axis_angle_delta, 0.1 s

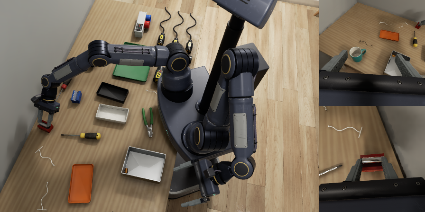R 734 -215 53, 45 50 -74, 74 -67 0, 44. L 249 348 359, 80 -11 -58, -14 -99 -1, 110. Base. Camera 415 501 1290, -18 -44 -88, -95 32 4

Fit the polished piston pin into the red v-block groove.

right position: 0.1 0.2 -0.5; rotation: -0.37 -0.83 -0.42 0.1; gripper: 3.4
left position: 0.0 0.0 0.0; rotation: -0.13 -0.99 0.07 0.1
base: 0.0 0.0 0.0
